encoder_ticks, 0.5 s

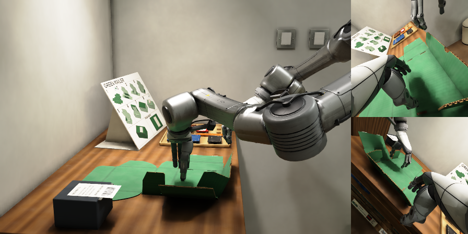R joints 35 53 -69 142 13 -86 77, 470 -136 108, 3 2 -100, 97 23 3, 80, tips 11 3 134, 25 99 135, 6 99 135, -11 100 131. L joints 54 35 -57 90 80 -59 -28, 649 38 57, 0 1 -100, -13 99 1, 80, tips 11 -3 134, 25 -99 136, 6 -99 135, -11 -100 132. Torso joints 778. Base. Camera 538 1118 463, 12 -97 -22, -99 -12 -1
2449,2646,1268,3666,2191,1071,2919,80,11,3,134,25,99,135,6,99,135,-11,100,131,2658,2441,1401,3075,2954,1373,1725,80,11,-3,134,25,-99,136,6,-99,135,-11,-100,132,778,0,0,2048

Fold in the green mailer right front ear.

2212,2488,1404,3641,2015,932,2832,80,11,4,134,25,99,135,6,99,136,-11,99,131,2628,2408,1383,3016,2935,1414,1681,80,11,-3,134,25,-99,136,6,-99,135,-11,-100,132,780,0,0,2048
